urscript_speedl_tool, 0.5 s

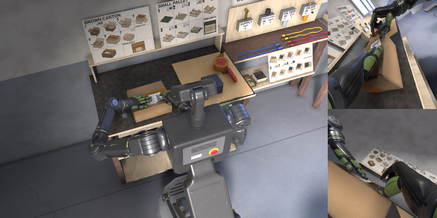R -89 1343 1199, -63 48 61, -33 -88 35, 11, tips 17 27 124, 15 62 125, 7 44 72, -10 41 64, -22 39 59. L -241 1415 1155, 20 97 16, -80 26 -55, 33, tips 56 -104 74, 28 -147 92, 6 -157 98, -18 -147 95, -40 -124 85. Base. Camera 1481, -4 77 63, 100 6 0

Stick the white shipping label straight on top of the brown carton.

speedl(in_tool([-0.001, 0.000, 0.000, 0.00, 0.00, 0.00]), a=5) # right
rq_move(241) # right
set_thumb([-0.003, 0.004, 0.000]) # right
set_index([0.000, 0.000, 0.000]) # right
set_middle([0.000, 0.000, 0.002]) # right
set_ring([0.000, -0.002, 0.003]) # right
set_little([0.000, 0.000, 0.000]) # right
speedl(in_tool([-0.001, 0.001, 0.006, 0.00, 0.00, 0.00]), a=5) # left
rq_move(210) # left
set_thumb([0.000, 0.000, 0.000]) # left
set_index([-0.001, 0.008, 0.013]) # left
set_middle([-0.003, 0.008, 0.006]) # left
set_ring([0.001, 0.007, 0.006]) # left
set_little([0.000, 0.000, 0.000]) # left
set_base([0.000, 0.000, 0.000])
